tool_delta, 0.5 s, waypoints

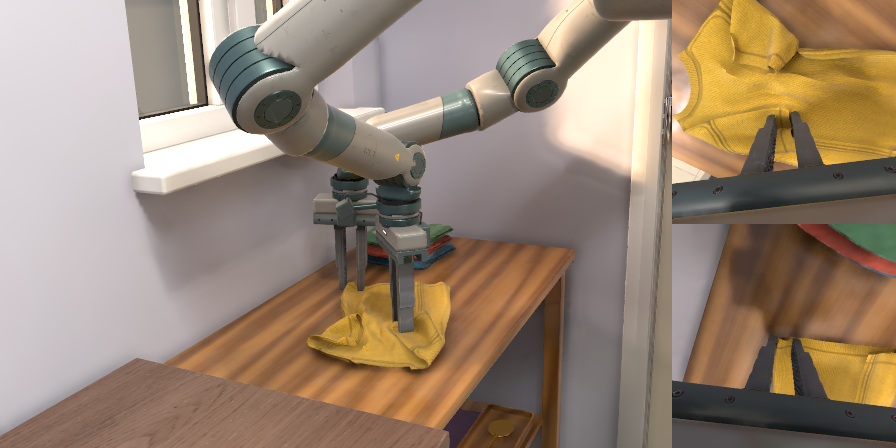R 4 490 1336, -2 100 2, 98 3 -21, 22. L 83 488 1141, 0 100 0, -20 0 98, 22. Base. Camera 1285, -1 27 96, 100 5 0

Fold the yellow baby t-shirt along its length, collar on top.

R501505502497499500493 L500494501500500500493 B500500500
